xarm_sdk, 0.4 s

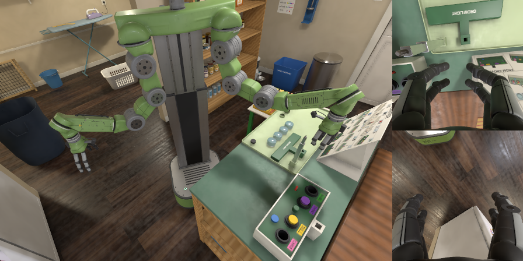R 189 -583 106, 0 0 -100, 100 -10 0, 126, tips 18 -74 147, 18 74 147, -18 74 147, -18 -74 147. L 478 528 177, 0 0 -100, -39 92 0, 31, tips 19 23 146, 18 -24 146, -18 -23 146, -18 24 146. Base. Camera 927 -115 853, -72 11 -69, 22 97 -8
right.set_servo_cartesian([188.8, -583.2, 106.3, 179.9, -0.1, 84.3])
right.set_gripper_position(850)
right.move_thumb(18.4, -73.8, 146.7)
right.move_index(18.4, 73.7, 146.7)
right.move_middle(-18.4, 73.7, 146.7)
right.move_ring(-18.4, -73.7, 146.7)
left.set_servo_cartesian([477.8, 528.2, 177.5, 180.0, 0.3, -156.9])
left.set_gripper_position(209)
left.move_thumb(18.5, 23.4, 146.3)
left.move_index(18.4, -23.6, 146.3)
left.move_middle(-18.4, -23.5, 146.2)
left.move_ring(-18.4, 23.9, 146.2)
base.move(0.0, 0.0, 0.0)

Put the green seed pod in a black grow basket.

right.move_middle(-18.4, 73.6, 146.7)
right.move_ring(-18.4, -73.6, 146.7)
left.set_servo_cartesian([392.6, 583.6, 178.4, 179.9, 0.2, -155.4])
left.set_gripper_position(208)
left.move_thumb(18.5, 23.2, 146.3)
left.move_index(18.4, -24.1, 146.3)
left.move_middle(-18.4, -24.1, 146.2)
left.move_ring(-18.4, 24.4, 146.2)
